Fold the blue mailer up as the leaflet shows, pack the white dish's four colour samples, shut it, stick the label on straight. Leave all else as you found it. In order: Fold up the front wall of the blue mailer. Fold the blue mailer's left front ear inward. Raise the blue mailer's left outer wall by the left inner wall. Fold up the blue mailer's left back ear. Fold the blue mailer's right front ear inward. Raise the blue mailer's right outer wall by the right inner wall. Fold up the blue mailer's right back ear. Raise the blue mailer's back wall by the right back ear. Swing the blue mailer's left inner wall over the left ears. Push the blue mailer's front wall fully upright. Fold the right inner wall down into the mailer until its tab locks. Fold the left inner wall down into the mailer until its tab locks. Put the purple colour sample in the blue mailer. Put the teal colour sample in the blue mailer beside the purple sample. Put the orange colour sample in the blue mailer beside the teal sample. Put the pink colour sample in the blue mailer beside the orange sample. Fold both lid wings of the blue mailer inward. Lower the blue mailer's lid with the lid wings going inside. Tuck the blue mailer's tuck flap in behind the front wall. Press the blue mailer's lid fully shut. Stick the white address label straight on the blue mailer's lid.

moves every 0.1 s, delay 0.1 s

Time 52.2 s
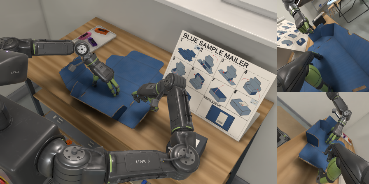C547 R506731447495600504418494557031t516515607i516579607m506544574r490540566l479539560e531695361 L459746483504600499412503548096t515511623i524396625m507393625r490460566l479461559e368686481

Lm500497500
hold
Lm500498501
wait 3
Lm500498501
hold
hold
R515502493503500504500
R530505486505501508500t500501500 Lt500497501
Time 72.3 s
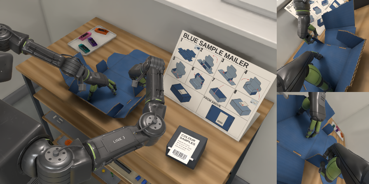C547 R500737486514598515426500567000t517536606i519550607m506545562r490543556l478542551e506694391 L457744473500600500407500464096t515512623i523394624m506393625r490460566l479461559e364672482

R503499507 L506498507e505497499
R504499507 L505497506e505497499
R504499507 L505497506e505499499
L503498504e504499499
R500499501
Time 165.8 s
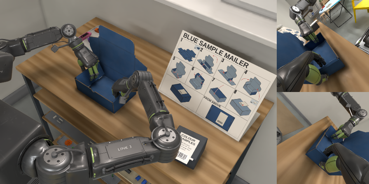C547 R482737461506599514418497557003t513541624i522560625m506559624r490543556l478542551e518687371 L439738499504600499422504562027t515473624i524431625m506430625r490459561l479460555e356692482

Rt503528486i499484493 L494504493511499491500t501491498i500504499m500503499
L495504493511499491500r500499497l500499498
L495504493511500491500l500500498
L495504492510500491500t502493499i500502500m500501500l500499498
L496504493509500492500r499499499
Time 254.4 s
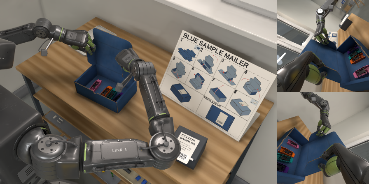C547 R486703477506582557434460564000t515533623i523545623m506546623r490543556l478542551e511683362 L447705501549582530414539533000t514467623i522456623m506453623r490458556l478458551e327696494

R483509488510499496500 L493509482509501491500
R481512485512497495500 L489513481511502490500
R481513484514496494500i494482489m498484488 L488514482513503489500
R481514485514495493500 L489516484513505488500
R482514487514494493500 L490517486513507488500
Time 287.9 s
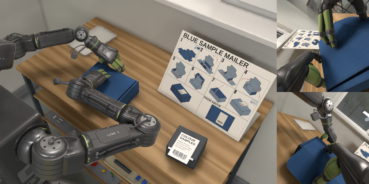C547 R454728471511595530533468589096t515488622i521606624m504606625r487607622l472605602e499697392 L469734507529594516418516555063t515490626i522411626m506412625r490460563l479461557e361695495

Lt500505500i501497500m500497500l500500498
Lt500507500m500497500r500500497l500500498
Lt501506500i501497500m500497500r499499498l500499499
Lt501505499r499499499l500499500
Lt501504499r500499501l500500501
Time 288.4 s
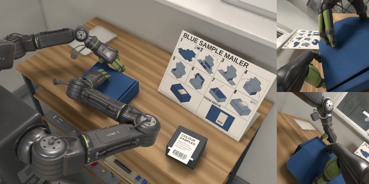C547 R454728471511595530533468589096t515488622i521606624m504606625r487607622l472605602e499697392 L469734507529594516418516555071t514495625i522409626m506408625r490459560l479460554e361694495

Li501498499m500499500r500500502l500500502
Lr500500503
Rt499505501 Lt501502500l500500502
hold
Lr500500501
Lm500499500l501501501
Lr500501501
Lt501501500
Lr500500501
hold
Ll500500501
hold
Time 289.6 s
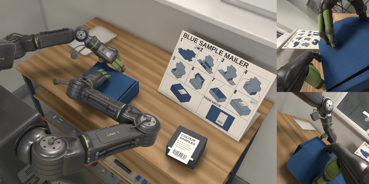C547 R454728471511595530533468589096t515488622i521606624m504606625r487607622l472605602e499698392 L468734507529594516418516555077t514499625i522408625m506406625r490459565l479461559e361695495

hold
hold
hold
hold
hold
hold
hold
hold
hold
hold
Rt498505501
hold
hold
hold
Rt499505501
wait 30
R500502505503501498500
R500502507505502498500
R501502507507501497500
R502502506508501497500t500505501
hold
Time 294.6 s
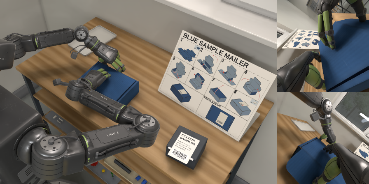C547 R454729473513593535533463587096t514487622i521606624m504606625r487607622l472605602e499699392 L468734507529594516418515555077t514499625i522408625m506406625r490459565l479461559e361695495

Rt501506501
R500501503502500499500
hold
Rt501506502
hold
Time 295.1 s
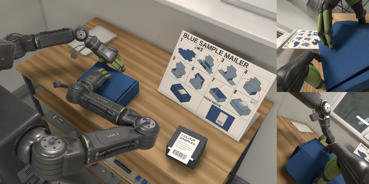C547 R455729473515591538533459585096t515485621i521606624m504606625r487607622l472605602e499700391 L468734507529594516418516555077t514499625i522408625m506406625r490459565l479461559e361694495

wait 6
Rt500507501
hold
hold
hold
hold
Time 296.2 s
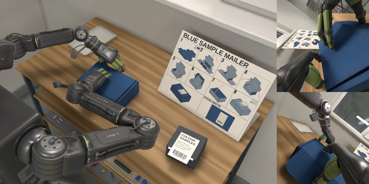C547 R455729473515591538533459585096t515485621i521606624m504606625r487607622l472605602e499700391 L468734507529594516418516555077t514499625i522408625m506406625r490459565l479461559e361694495

hold
Rt500506502
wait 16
Rt501507501
hold
hold
hold
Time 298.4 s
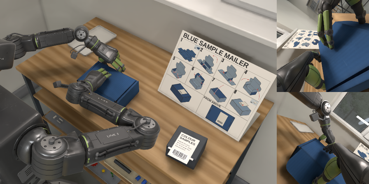C547 R455729473514591538533459585096t515487622i521606624m504606625r487607622l472605602e499700391 L468734507529594516418516555077t514499625i522408625m506406625r490459565l479461559e361694495

hold
R502501506499501500500t500506502
R503500509497501501500
R504499510t500507502
R503498508
hold
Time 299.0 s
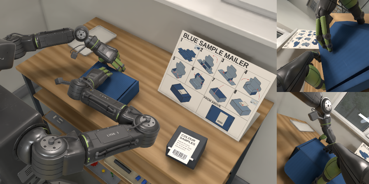C547 R456729475513593535534463587096t516483621i521606624m504606625r487607622l472605602e499699392 L468734507529594516418516555077t513499625i522408625m506406625r490459565l479461559e361694495

R501499504502500499500t498509502
Rt498509502
Rt497509502
hold
hold
Rt496509502
hold
hold
Rt496509502
hold
hold
Rt496509502
Rt495509502
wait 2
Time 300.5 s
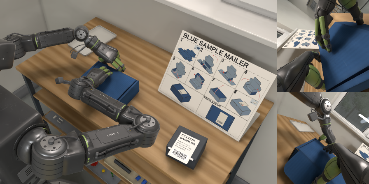C547 R456728476513593535533462586096t515483621i521606624m504606625r487607622l472605602e499699392 L468734507529594516418516555077t513499625i521408625m506406625r490459565l479461559e361694495

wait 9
Rt495510502
hold
hold
hold
hold
hold
Rt496509501
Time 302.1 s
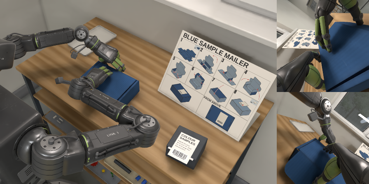C547 R456728476513593535533462586096t514484621i521606624m504606625r487607622l472605602e499699392 L468734507529594516418516555077t513499625i521408625m506406625r490459565l479461559e361694495

hold
hold
hold
hold
hold
R501499502
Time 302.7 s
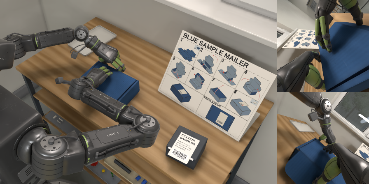C547 R456728476513593535533462586096t514485621i521606624m504606625r487607622l472605602e499699392 L469734507529594516418516555077t513499625i521408625m506406625r490459565l479461559e361694495

R500499501t497508501
R500499501499500500500t497507501
R500499503497500500500
R501498505496500501500e506492493
R501497505495500501500t498506501
R501495504496500501500
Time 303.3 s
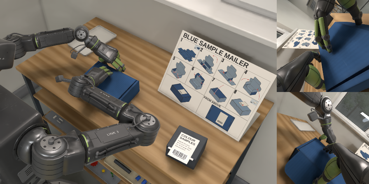C547 R456728476512594531534467588096t514487621i521606624m504606625r487607622l472605602e499697393 L469734507529594516418516555077t513499625i521408625m506406625r490459565l479461559e361694495

R501495504497500501500
Rt499505501
hold
hold
hold
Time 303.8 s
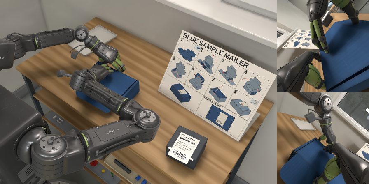C547 R456726476510596526534472590096t514488622i521606624m504606625r487607622l472605602e499694394 L469734507529594516418516555077t514499625i521408625m506406625r490459565l479461559e361694495

hold
Rt499504501
Rt500504501
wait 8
Rt500504500
hold
Rt500504501
Rt500504501
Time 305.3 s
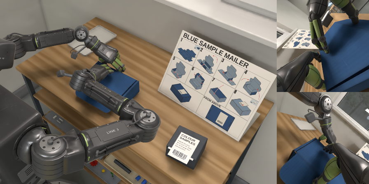C547 R456726476510596526534472590096t515488621i521606624m504606625r487607622l472605602e499694394 L469734507529594516418516555077t514499625i521408625m506406625r490459565l479461559e361694495

hold
hold
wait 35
R499501502499500500500
R499503501496500501500
R498506500494501502500
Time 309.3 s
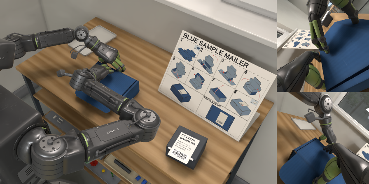C547 R456726476509597524534474590096t515488622i521606624m504606625r487607622l472605602e499694394 L468734507529594516418516555077t514499625i522408625m506406625r490459565l479461559e361694495

R497507499493501502500
R496507497495500501500
R495507494500500500500
R493508491504500498500
R492508489506500498500m500497501
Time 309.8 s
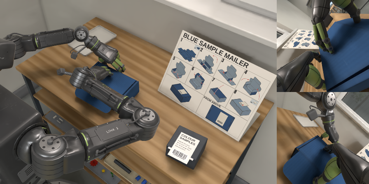C547 R455728474507598519535480591096t515491622i521606624m504609624r487607622l472605602e498694395 L468734507529594516418516555077t514499625i522408625m506406625r490459565l479461559e361694495

R491508489507500498500m500496501
R492507490507500497500e507509483
R492507491507500497500m500495501e507508483
R494507493507500497500
R495507494507500497500t501500500
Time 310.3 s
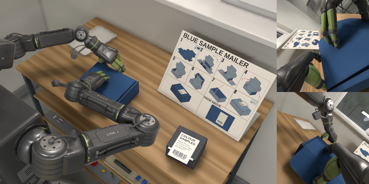C547 R452730469513594533533465587096t515492622i521606624m504606625r487607622l472605602e499699391 L468734506529594516418516556077t515499625i522407625m506406625r490459565l479461559e361694495

R496506495508500497500
R496506496507500497500
R497505497504501498500
R497503499m500501500
hold
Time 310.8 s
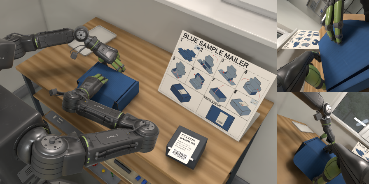C547 R451732468516590541532456584096t516492622i521606624m504605626r487607622l472605602e498703389 L468734506529594516418516556077t515499625i522407625m506406625r490459565l479461559e361694495

L498501499
Rm500501500
hold
hold
hold
hold
hold
hold
hold
hold
hold
hold
hold
hold
hold
hold
hold
hold
hold
hold
hold
Rt501500500
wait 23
R497503498503500499500
R496504496505500498500
R496505497504500498500
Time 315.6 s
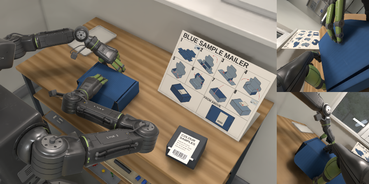C547 R451732467517588544532453582096t516492622i521606624m504606626r487607622l472605602e498704389 L468734507529594516418516556077t515499625i522407625m506406625r490459565l479461559e361694495

R498504500503500499500
hold
hold
Rt499500500
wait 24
Rt499500501
R498502500
R497503499t499500500
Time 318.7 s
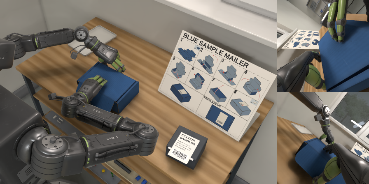C547 R451732467517587547531450581096t516492623i521606624m504606626r487607622l472605602e498706388 L468734507529594516418516556077t515499625i522407625m506406625r490459565l479461559e361694495

R496503498
hold
Rt499501500
hold
hold
Rm500499500
Rm500498500
hold
hold
hold
Rm501499500
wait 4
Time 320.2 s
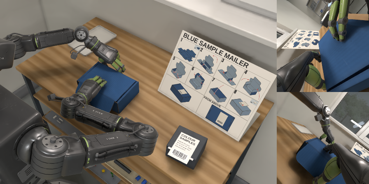C547 R450733466518587547531450581096t515491622i521606624m504606626r487607622l472605602e498706388 L468734507529594516418516556077t515499625i522407625m506406625r490459565l479461559e361694495

hold
Rm500499500
hold
hold
hold
Rm499499501
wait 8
R499499502498500500500
R501496504497500501500
R501494504497500501500
R501493504497500501500e510487491
R500493505m500501499
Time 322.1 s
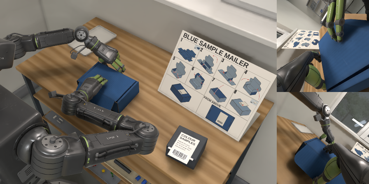C547 R451731467517588544532453582096t516490622i521606624m504606626r487607622l472605602e498704389 L468734507529594516418516556077t515499625i522407625m506406625r490459565l479461559e361694495

R500494505499500500500
R501495505500500499500
R502495506501500499500
R502496507
R502497506t500502500
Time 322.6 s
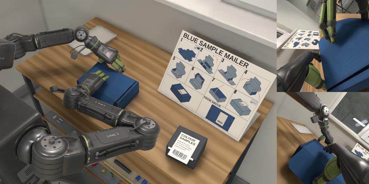C547 R453728470516589542532455583096t515490622i521606624m504606625r487607622l472605602e499700390 L468734506529594516418516556077t515499625i522407625m506406625r490459565l479461559e361695495

R501499504
hold
hold
R498501501
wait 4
Rt498502500
hold
hold
Rt498502501
hold
Rt498503501
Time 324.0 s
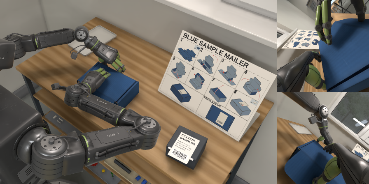C547 R454726471516589542532455583096t516489622i521606624m504606625r487607622l472605602e499700390 L468734507529594516418516556077t515499625i522407625m506406625r490459565l479461559e361695495

hold
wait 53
R496502499496500501500
R494502498491500503500
R493502497489500504500
R492502495490500503500
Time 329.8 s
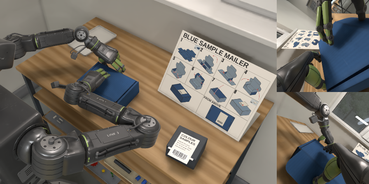C547 R453727470513593534534463587096t514492623i521606624m504606625r487607622l472605602e499698392 L469734506529594516418516556077t515499625i523407625m506406625r490459565l479461559e361695495

R491501492494500502500
R491501491497500501500t501498500e508496489 Lt500502500i501499500r500500501l500500501
R491501490498500501500t501497500e508498488 Li501498500
R491501491498500501500t501496500
R493501494498500500500
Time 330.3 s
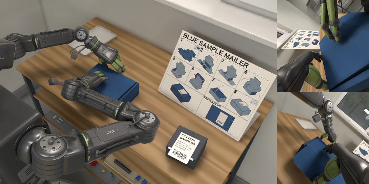C547 R450727466510596526535472589096t514490623i521606624m504606625r487607622l472605602e499696394 L468734506529594516418516556079t515501625i523406625m506406625r490459565l478461559e361695495

hold
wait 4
R497502500m501499501
R496502500
hold
R497501500
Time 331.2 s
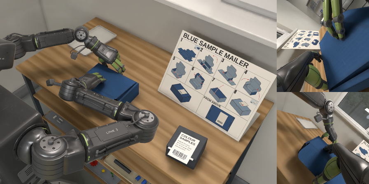C547 R449727465510596525535473590096t515488623i521606624m504607625r487607622l472605602e498696395 L468734506529594516418516556080t515501625i524405625m506406625r490459566l478461559e361695495

hold
hold
hold
hold
Rm501498500
hold
hold
hold
hold
Rm500498500
hold
hold
hold
Rm500499501 Li500501500
hold
hold
hold
hold
Rm499498500
hold
hold
hold
hold
hold
hold
Rm500499500
hold
hold
hold
Rm501498501
hold
hold
hold
hold
hold
hold
hold
hold
Rm500499500
hold
hold
hold
hold
hold
Rm499498500
hold
hold
hold
hold
hold
hold
Rm501499501
hold
hold
hold
hold
hold
Rm500498500
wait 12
R500501503
R502500506
R503501506501500500500
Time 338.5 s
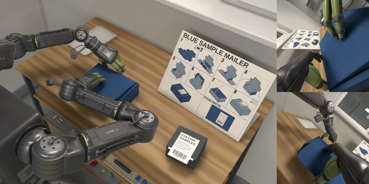C547 R449727465510596525535473590096t515488623i521606624m504606625r487607622l472605602e498696395 L468734506529594516418516556080t515501625i524406625m506406625r490459566l478461559e361695495

R503502505504500499500m499500500
R502503504506500497500t500503501
R501504504508500497500t499505502m500501500 Li501499500
R501504504509500497500t499506502 Lt500499500
R501503504508500497500t499508503
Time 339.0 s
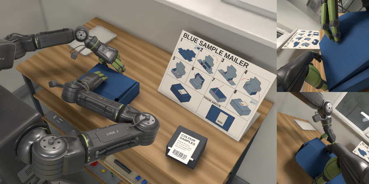C547 R451728468513594532534465587096t516483621i521606624m504605625r487607622l472605602e499698392 L469734507529594516418516555080t515501625i523406625m506406625r490459566l478461559e361695495

R501502505508500497500t499509503m500501500
R502501506507500497500t499510503 Li502500500
Rt498511504
Rt498512504 Lt502500499
hold
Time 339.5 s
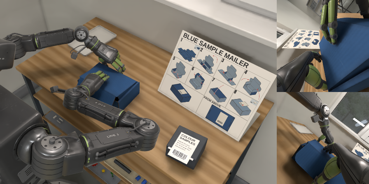C547 R453729470517589543532454583096t516484622i521606624m504606626r487607622l472605602e499702390 L469734507529594516418516555079t514500625i523406625m506406625r490459566l478461559e361695495

Rt498512503 Li503499501
Lt501501500
Li503499500
Lt501502501
Rt499508502
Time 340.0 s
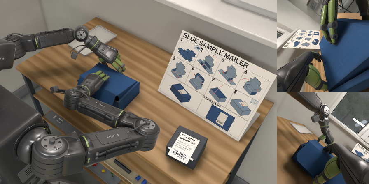C547 R453729470517589543532454583096t515489623i521606624m504607625r487607622l472605602e499702390 L469734507529594516418516555079t515500624i523405626m506406625r490459566l478461559e361695495

hold
Rm500499500
Rt500507502 Lt502499500
Ri500499500
Lt501498500
Li503500499
Ri500498501 Lt501499500
Rt499507501i500496501
Rt499507501i500495502 Li502499500
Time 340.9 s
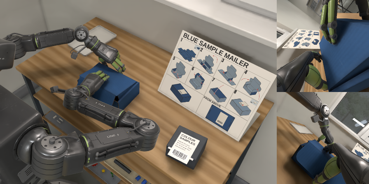C547 R453729470517589543532454583096t515488623i521606624m504606625r487607622l472605602e499702390 L469734507529594516418516555079t515500624i524406625m506406625r490459566l478461559e361694495

Ri500494502
Rt499506501i500493502
Rt499504501i499492502
Rt498504500i499492502 Li501500500
Ri499491502
Ri500491502
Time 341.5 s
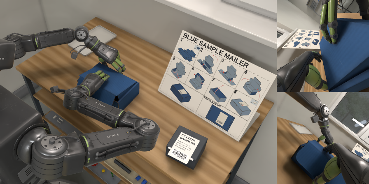C547 R453729470517588544532453582096t515488622i521603625m504606625r487607622l472605602e499702390 L469734507529594516418516555079t515500624i524406625m506406625r490459566l478461559e361694495

Ri500490503 Li501499500
R498502501t498505501i500489503
Rt498504501
hold
Lt500501500
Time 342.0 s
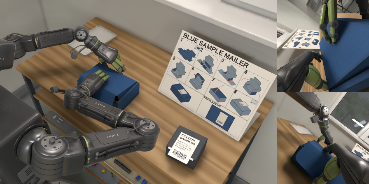C547 R453728470517588544532453582096t515487622i521602626m504606625r487607622l472605602e499702390 L469734507529594516418515555079t515500624i524406625m506406625r490459566l478461559e361694495

hold
Ri500491502 Li501500501
hold
hold
Rt498506501i500492502
Lt500499500i501501500
hold
Lt501499500i502501499
hold
Ri500492502
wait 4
Ri500493501 Li501499500
Lt501501500
hold
Ri500492502 Li502499500
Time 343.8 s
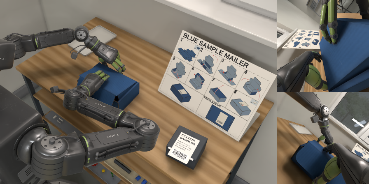C547 R453729470517588544532453582096t515487622i521603625m504606625r487607622l472605602e499702390 L469734507529594516418516555079t515500624i524406625m506406625r490459566l478461559e361695495

Ri500491502
Ri500490503
Ri500489503
hold
hold
Rt497506501
hold
hold
hold
Lt501500501
hold
hold
Lt501499500i501499501
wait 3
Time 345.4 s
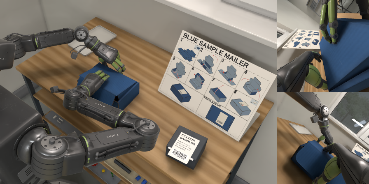C547 R453728470517588544532453582096t515487622i521602625m504606625r487607622l472605602e499702390 L469734507529594516418516555080t515501625i523405626m506406625r490459566l478461559e361694495

hold
Li501501499
Lt501499499i501502499
hold
hold
Lt500501500i502500500
Li502499500
Rt498506501 Lt500502500
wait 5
Li502499500
Ri499489502
hold
Lt501501501
hold
hold
Ri500490502
Lt501499500
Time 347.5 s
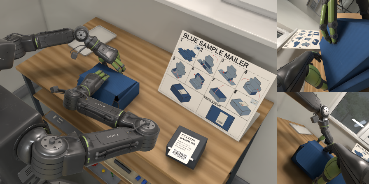C547 R453729471517588544532453582096t515487622i520602625m504606625r487607622l472605602e499702390 L469734507529594516418516555081t515502625i524406625m506406625r490459566l478461559e361695495

Rt499511504i500490503m500495500r500495500l500497502
R500499502501500499500t500509503i501497501m500488500r500488500l500491505
R502496503502500499500t500509502i501499500m500488500r500488500e509494486 Lt501499499i501499500
R503494505502500499500t500515503i500498500m500502500r500497500l500497501
R503493505502500499500t499516504m500506500
R503493505502500499500
